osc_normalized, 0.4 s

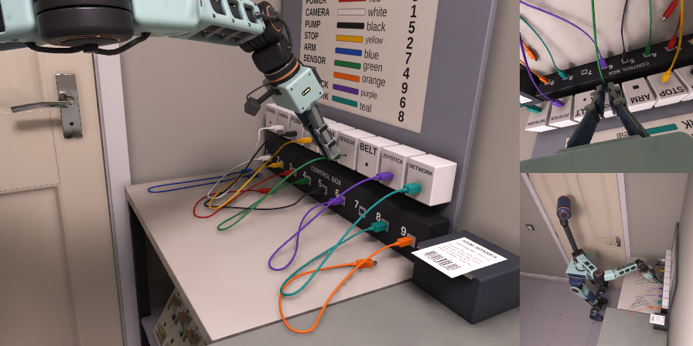R 754 -37 162, 58 0 -82, 0 100 0, 10. Base. Camera 249 -744 405, 42 84 -33, 90 -44 1

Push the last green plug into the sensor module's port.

[0.025, 0.002, -0.009, 0.000, -0.001, 0.014, 1.00, 0.000, 0.000, 0.000]
